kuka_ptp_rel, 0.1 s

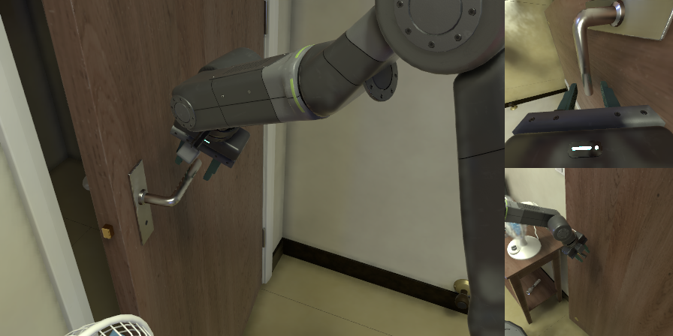R joints 62 35 81 -3 35 69, 286 -580 1021, 20 -43 -88, 72 -54 43, 44. Torso joints 461. Camera 434 118 1544, -27 -75 -60, -94 34 -1

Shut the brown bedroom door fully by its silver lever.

PTP_REL {A1 0.01, A2 0.69, A3 -0.22, A4 0.00, A5 -0.39, A6 0.00}
GRIP(38.0)
